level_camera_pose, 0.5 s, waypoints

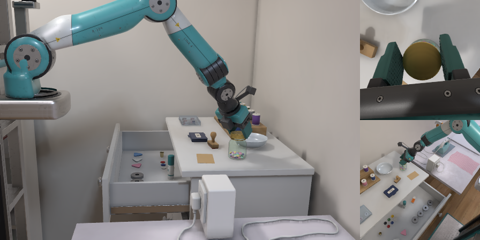R 206 316 1166, 42 79 44, 72 0 -69, 50. Camera 1229, 1 24 97, 100 -2 0
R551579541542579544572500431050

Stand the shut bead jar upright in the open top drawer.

R549573542543579544572500431040
